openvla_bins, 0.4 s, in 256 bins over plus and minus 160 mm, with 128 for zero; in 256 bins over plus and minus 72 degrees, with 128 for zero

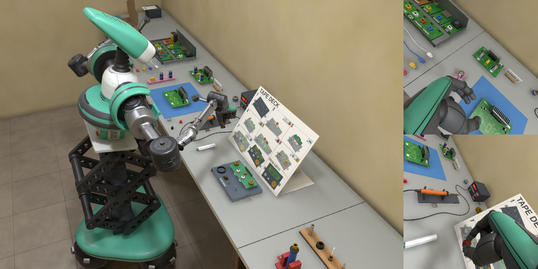R 94 -46 1624, 4 79 62, 39 -58 71, 1, tips 15 35 124, 16 56 125, 7 45 63, -10 43 56, -22 42 51. L -243 -431 2078, 59 81 -5, -20 8 -98, 32, tips 15 -24 124, 24 -70 125, 6 -70 125, -10 -40 66, -21 -39 60. Base. Camera 1096, 2 -80 -60

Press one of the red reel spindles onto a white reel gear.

154 179 83 130 146 142 0 128 128 128 128 128 128 128 128 128 128 128 128 128 128 128 128 128 128 128 128 128 84 128 128 128 128 128 128 128 128 128 128 128 128 128 128 128 128 128 128
